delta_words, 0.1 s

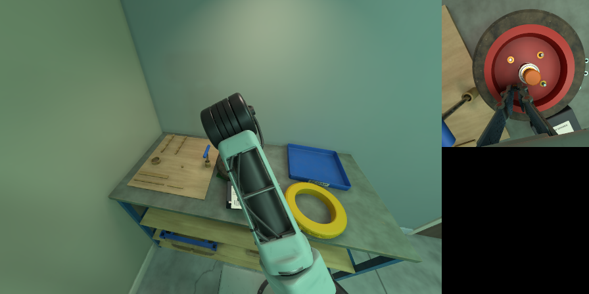R 57 604 566, 0 100 1, 95 0 -30, 12. Base. Camera 1593, 0 65 76, 100 0 0

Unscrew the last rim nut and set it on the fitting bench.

R right 0 tipnear 1 ccw 26 tipright 1 close 12 B500500500
